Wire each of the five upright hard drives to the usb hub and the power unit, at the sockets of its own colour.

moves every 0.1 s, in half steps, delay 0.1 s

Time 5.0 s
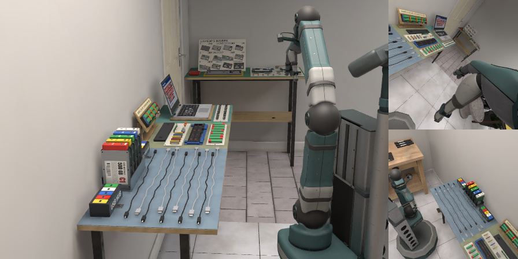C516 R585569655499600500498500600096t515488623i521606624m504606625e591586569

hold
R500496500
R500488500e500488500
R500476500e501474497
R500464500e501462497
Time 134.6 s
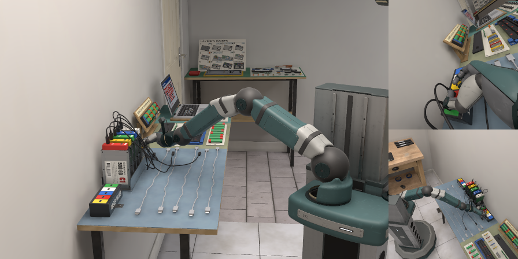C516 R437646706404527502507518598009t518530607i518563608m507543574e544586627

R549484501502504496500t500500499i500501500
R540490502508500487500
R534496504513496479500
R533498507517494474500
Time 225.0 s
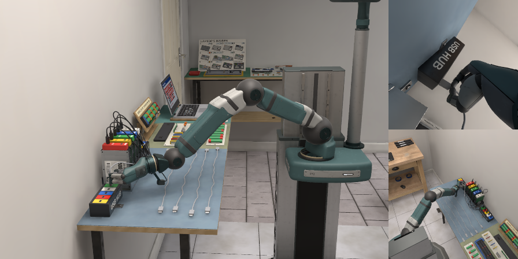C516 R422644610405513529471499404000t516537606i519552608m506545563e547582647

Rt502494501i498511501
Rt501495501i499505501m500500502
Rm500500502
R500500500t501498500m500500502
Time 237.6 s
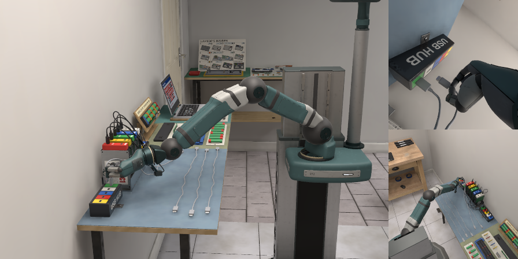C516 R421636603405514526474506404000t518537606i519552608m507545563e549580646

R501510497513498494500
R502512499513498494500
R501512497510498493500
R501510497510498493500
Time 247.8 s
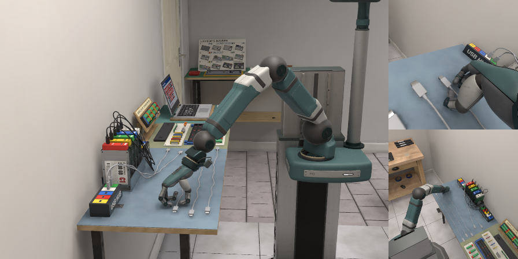C516 R480666591504597476402500481010t517529606i518565608m506544574e567562646

hold
Rt500504500i500495500
R500502500
hold
Rt500503500i501495500
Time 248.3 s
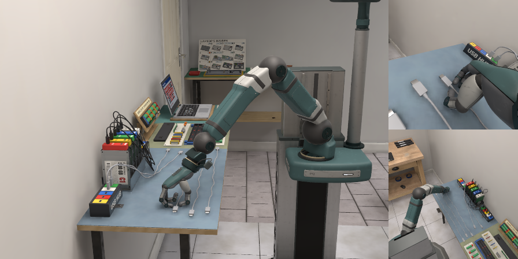C516 R480667591504597476402500481007t518531606i518562608m506543574e566562646

Ri501495500
Rt500498500
Rt500496500i500495500
Ri500495500
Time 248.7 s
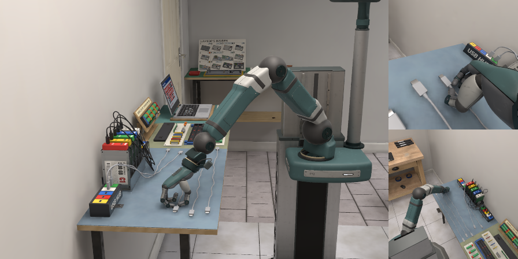C516 R480667591504597476402500481002t518533606i519557608m506544574e566562646

hold
Ri501495500
Ri501495499
Rt500502500i500499499
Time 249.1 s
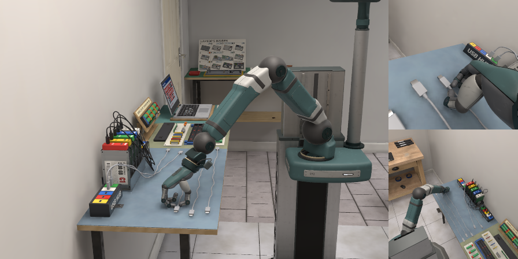C516 R480667591504597476402500481003t518530606i519553608m506543574e566562646

Rt500505499i500498498m500500498
R500502500t500506499i500497498m500500497
Rm500500497
Rt500504499i501496499m500500497
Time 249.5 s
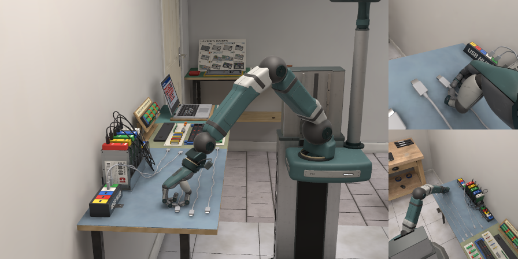C516 R480667591504597476402500481000t518534605i520550606m507544572e566562646

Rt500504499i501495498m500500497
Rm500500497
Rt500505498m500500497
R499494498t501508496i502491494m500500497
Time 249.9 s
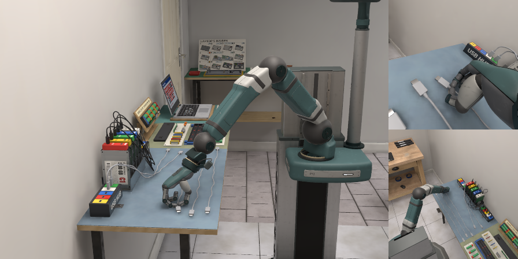C516 R480667591504597476402500481000t518535606i520550607m507544569e566562646

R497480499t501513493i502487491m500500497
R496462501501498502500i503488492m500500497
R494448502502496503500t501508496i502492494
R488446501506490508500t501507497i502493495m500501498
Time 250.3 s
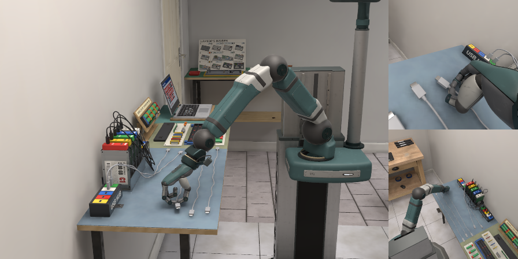C516 R480662591504597476402499481000t518535606i520549608m507544565e568561647

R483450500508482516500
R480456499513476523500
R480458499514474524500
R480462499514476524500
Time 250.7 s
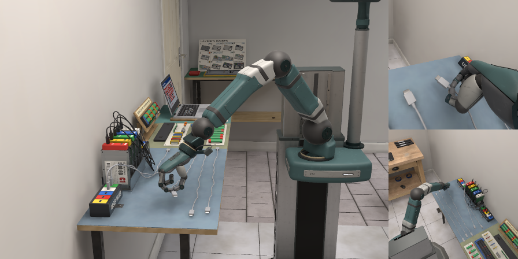C516 R476652591496598483405490469000t518535606i519549608m507545563e571558649

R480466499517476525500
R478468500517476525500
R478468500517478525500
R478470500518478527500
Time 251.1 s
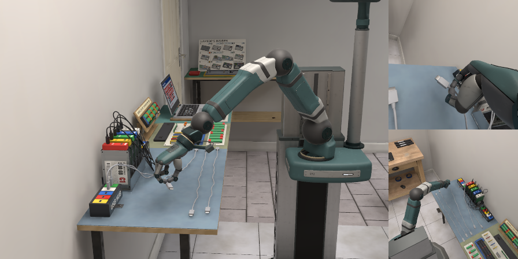C516 R471644592480598493416479450000t518535606i519549608m507545563e572556650

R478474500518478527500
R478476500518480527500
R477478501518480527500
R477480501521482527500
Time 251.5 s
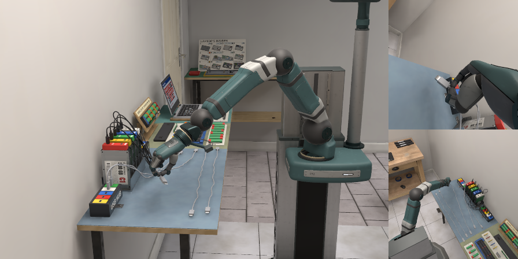C516 R465638592461592501430471434000t518535606i519549608m507545563e573556650

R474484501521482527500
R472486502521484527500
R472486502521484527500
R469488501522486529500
